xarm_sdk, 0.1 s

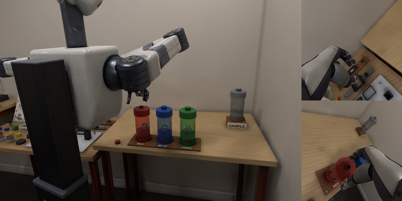R 394 -10 1060, 0 0 -100, 76 -65 1, 78, tips 15 -1 126, 23 91 125, 6 95 125, -10 41 65, -22 39 59. L 467 389 1093, 1 0 -100, -100 0 -1, 32, tips 15 -24 124, 24 -70 125, 6 -70 125, -10 -40 66, -22 -39 60. Base. Camera -494 -608 1391, 83 48 -30, 48 -87 -5
right.set_servo_cartesian([393.6, -9.5, 1060.1, 179.7, 0.1, 49.4])
right.set_gripper_position(695)
right.move_thumb(14.9, -0.5, 125.7)
right.move_index(23.3, 90.9, 125.3)
right.move_middle(5.8, 95.0, 124.9)
right.move_ring(-9.6, 40.8, 65.4)
right.move_little(-21.7, 39.2, 59.4)
left.set_servo_cartesian([467.2, 389.5, 1093.2, -179.4, 0.1, -90.2])
left.set_gripper_position(280)
left.move_thumb(14.8, -23.5, 124.0)
left.move_index(23.7, -70.0, 125.4)
left.move_middle(6.2, -70.2, 125.3)
left.move_ring(-10.3, -40.0, 65.8)
left.move_little(-21.8, -38.7, 59.8)
base.move(0.0, 0.0, 0.0)

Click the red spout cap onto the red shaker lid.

right.set_servo_cartesian([363.2, 24.3, 1073.2, 179.7, 0.1, 64.4])
right.set_gripper_position(559)
right.move_thumb(14.8, 3.3, 124.3)
right.move_index(23.3, 78.9, 125.3)
right.move_middle(5.8, 82.0, 124.9)
right.move_ring(-9.6, 40.7, 65.5)
right.move_little(-21.5, 39.2, 59.5)
left.set_servo_cartesian([466.8, 390.0, 1093.1, -179.3, 0.1, -90.2])
left.set_gripper_position(278)
left.move_thumb(15.0, -23.9, 124.0)
left.move_index(23.7, -70.4, 125.0)
left.move_middle(6.1, -70.9, 125.3)
left.move_ring(-10.4, -39.9, 65.7)
left.move_little(-21.5, -38.7, 59.9)
base.move(0.1, -0.1, 0.0)
